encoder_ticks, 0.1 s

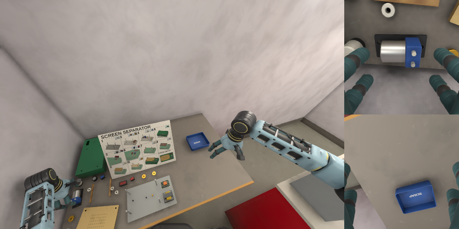R joints 45 61 -55 116 70 -94 -43, 418 -258 267, 0 0 -100, 0 100 0, 112, tips 19 -66 131, 19 66 131, -19 66 131, -19 -66 131. L joints -10 16 37 88 15 -89 -14, 285 531 71, -3 6 -100, -93 -38 0, 71, tips 19 44 131, 19 -44 131, -19 -44 131, -19 44 131. Torso joints 936. Base. Head 0 43. Camera 136 0 792, 73 0 -68, 0 -100 0
2565,2741,1423,3362,2839,983,1563,112,19,-66,131,19,66,131,-19,66,131,-19,-66,131,1937,2233,2474,3054,2220,1031,1888,71,19,44,131,19,-44,131,-19,-44,131,-19,44,131,936,0,0,2048,2048,2538

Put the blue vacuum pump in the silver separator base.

2565,2741,1423,3362,2839,983,1563,112,19,-66,131,19,66,131,-19,66,131,-19,-66,131,1941,2234,2471,3041,2218,1041,1888,71,19,44,132,19,-43,131,-19,-44,131,-19,44,131,936,0,0,2048,2048,2538
